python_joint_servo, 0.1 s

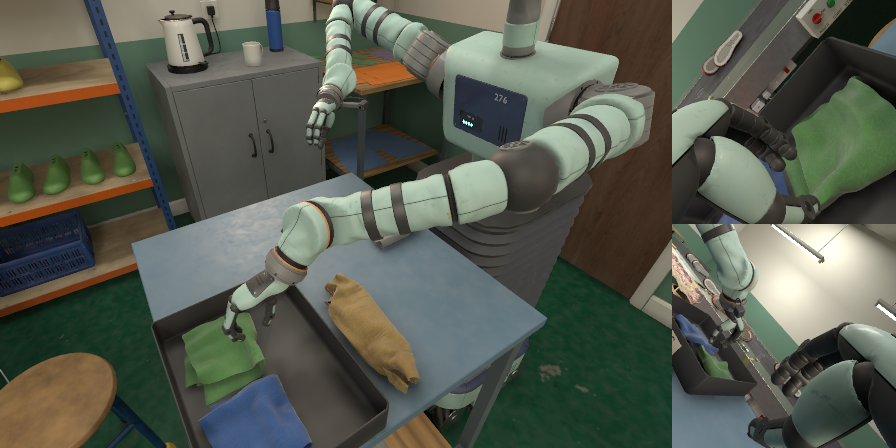R joints 127 104 -136 144 -24 -25 128, 438 -192 204, 47 36 -81, 63 50 59, 30, tips 13 18 104, 17 61 105, 3 61 105. L joints 98 33 -96 53 82 -49 71, 738 115 79, 9 -1 -100, -100 0 -9, 32, tips 13 -17 104, 18 -62 105, 3 -62 105. Torso joints 200. Base. Camera 821 515 576, -41 -68 -60, -85 52 -1
right.servo_j([2.219, 1.810, -2.381, 2.518, -0.413, -0.436, 2.230])
right.gripper.move(0.030)
right.move_thumb(0.013, 0.018, 0.104)
right.move_index(0.017, 0.061, 0.105)
right.move_middle(0.003, 0.061, 0.105)
left.servo_j([1.705, 0.576, -1.682, 0.925, 1.434, -0.862, 1.243])
left.gripper.move(0.032)
left.move_thumb(0.013, -0.017, 0.104)
left.move_index(0.018, -0.062, 0.105)
left.move_middle(0.003, -0.062, 0.105)
torso.move(0.200)
base.move(0.000, 0.000, 0.000)

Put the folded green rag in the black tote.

right.servo_j([2.220, 1.811, -2.381, 2.519, -0.414, -0.436, 2.230])
right.move_index(0.017, 0.060, 0.105)
left.servo_j([1.671, 0.514, -1.673, 0.830, 1.431, -0.834, 1.201])
